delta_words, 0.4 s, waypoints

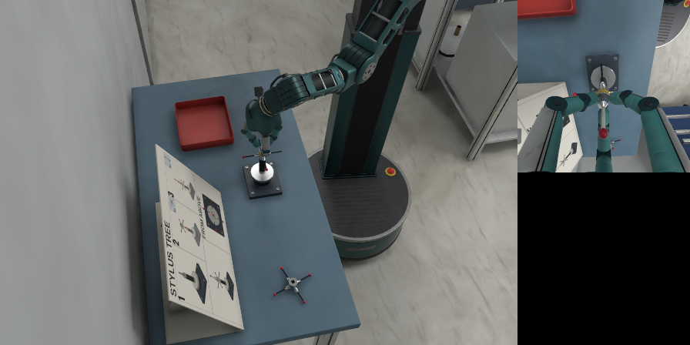R 21 1083 886, 1 100 -1, 93 -1 -37, 21, tips 0 -19 151, 16 9 151, -16 9 151. Base. Camera 1254, 1 81 59, 100 -1 0

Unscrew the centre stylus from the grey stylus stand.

R left 1 near 1 cw 46 close 4t500503501i497498502m502499502
